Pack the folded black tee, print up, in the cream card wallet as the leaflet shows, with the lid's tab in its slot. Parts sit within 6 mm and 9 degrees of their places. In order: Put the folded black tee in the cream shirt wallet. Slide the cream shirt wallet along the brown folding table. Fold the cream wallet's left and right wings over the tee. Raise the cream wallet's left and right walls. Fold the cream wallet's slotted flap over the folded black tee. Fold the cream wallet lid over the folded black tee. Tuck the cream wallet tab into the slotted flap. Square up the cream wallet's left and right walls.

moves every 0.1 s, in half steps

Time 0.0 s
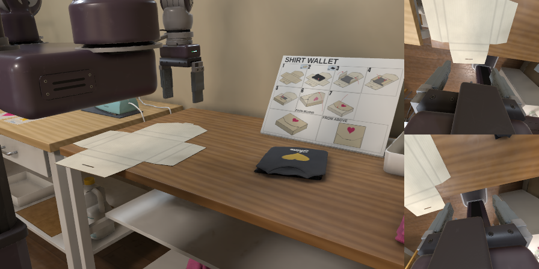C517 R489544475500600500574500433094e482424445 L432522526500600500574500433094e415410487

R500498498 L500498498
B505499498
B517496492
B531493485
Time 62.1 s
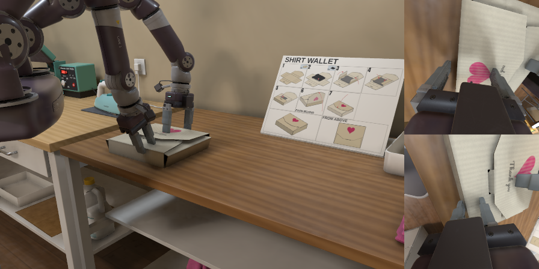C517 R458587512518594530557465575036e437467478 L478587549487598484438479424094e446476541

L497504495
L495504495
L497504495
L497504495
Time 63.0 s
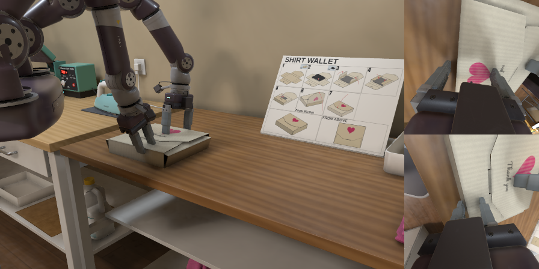C517 R458587511516595527558468575036e437466477 L477587549488598486438482424094e446475540

R496480493 L503468504514500487500
R497492495495504505500 L500486500
hold
hold
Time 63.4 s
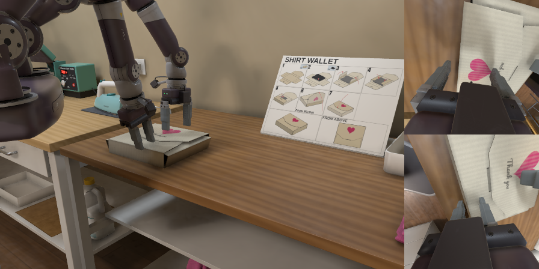C517 R458584511512597521562476574036e438464478 L478583550494599492437490423094e444470539

hold
R501496496500500500496 L494496501502500500492
R513490491496500501500 L487492507505500497500
R524486487492500502500 L480490514507500494500
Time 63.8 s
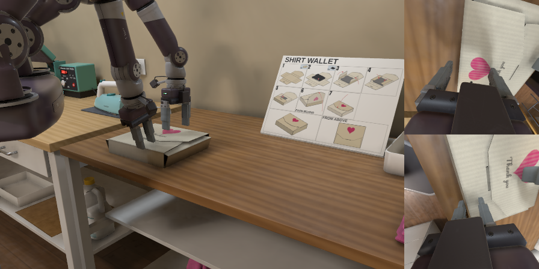C517 R459583510512597520562477575032e439463478 L477582551494600493437491423086e443469539

R524484489493498504500 L479490517509500494500
R523484491493498506500 L477492515509498494500
R523484491493500506500 L477490515509498494500
R539488490493500504490 L463490518507500494475
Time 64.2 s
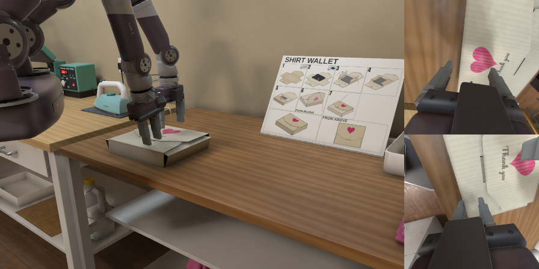C517 R464580508508599514563484576032e442461476 L472581554499600499437499422086e439464539

R571494496494500501500 L432494526505500495500
R594500501494500501483 L407498533505500495476
R603500506494500501500 L397500537505500497500
R605500505494500501493 L395500538506500499476
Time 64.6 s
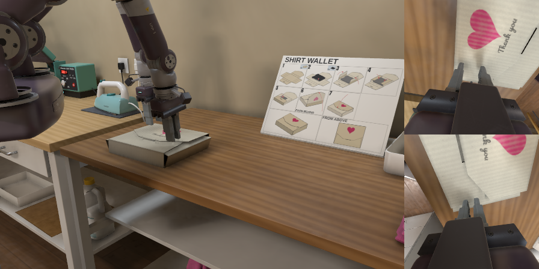C517 R482580509506599510562488577013e451466474 L455581561503600503437504422036e431459545

R605502503496500499500 L395498538505500497500
R591516508496500499495 L408512531505500497488
R563542520 L434538517
R528552527e521568522 L468548502
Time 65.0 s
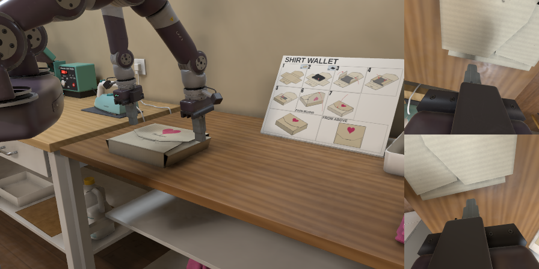C517 R500584511505600506562492578000e460479474 L437585567506600506437508423000e422460553

R495534527 L504528489502500500500
R477508525 L522504479502500500500
R473498518502500500500 L520496478
R480498512 L515496483
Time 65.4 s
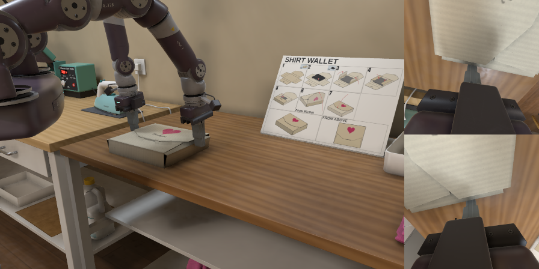C517 R498588516506600506563491578000e459483477 L439588565505600507437509423000e422464549

R487500509 L512498487
R489500506 L511500492
hold
L503500495
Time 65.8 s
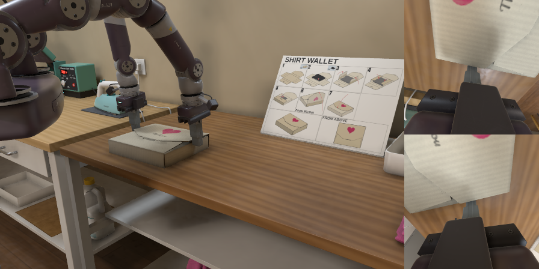C517 R497588517506600506563491578000e459483478 L441588563505600507437508423000e423464547

hold
hold
R510478480502500500514 L478476504502500498514
R522456459502500498540 L456454513502500498540
R519440451 L448442506502500498500
